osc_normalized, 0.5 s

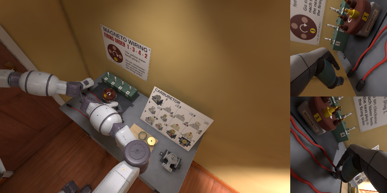R 676 158 45, 5 -57 -82, 100 4 4, 3, tips 21 42 153, 24 75 156, 9 56 79. L 662 546 74, 3 64 -77, -100 -1 -4, 15, tips 22 -34 153, 23 -83 155, 8 -54 93. Base. Camera 454 -230 953, 45 34 -83, 68 -73 8

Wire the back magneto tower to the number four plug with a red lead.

[0.000, 0.000, 0.000, 0.000, 0.000, 0.000, 1.00, 0.000, 0.000, 0.000, 0.000, 0.000, 0.000, 0.000, 0.000, 0.000, -0.012, 0.003, -0.307, 0.001, 0.001, -0.017, 0.75, 0.000, 0.000, 0.000, 0.000, 0.000, 0.000, 0.000, 0.000, 0.000, 0.000, 0.000, 0.000]
